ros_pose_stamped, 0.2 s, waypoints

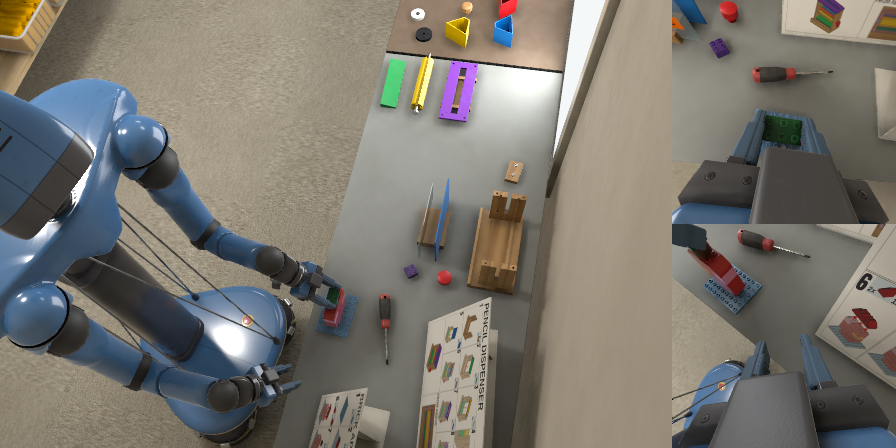R 488 -81 117, 41 54 -73, 80 -60 1, 42. L 514 161 136, 65 6 -76, 9 -100 -1, 47. Base. Camera 937 -318 1779, -27 37 -89, 92 36 -13
right_pose: {position: {x: 0.4879, y: -0.0805, z: 0.1166}, orientation: {x: -0.832, y: -0.418, z: -0.328, w: 0.162}}
right_gripper: {position: 0.0415}
left_pose: {position: {x: 0.5139, y: 0.1607, z: 0.1358}, orientation: {x: -0.936, y: -0.042, z: -0.348, w: 0.018}}
left_gripper: {position: 0.0468}
base: {forward: 0.0000, left: 0.0000, turn_left: 0.000}

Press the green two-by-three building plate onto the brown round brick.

right_pose: {position: {x: 0.4878, y: -0.0805, z: 0.1169}, orientation: {x: -0.832, y: -0.418, z: -0.328, w: 0.162}}
left_pose: {position: {x: 0.5141, y: 0.1607, z: 0.1355}, orientation: {x: -0.937, y: -0.041, z: -0.348, w: 0.018}}
left_gripper: {position: 0.0578}
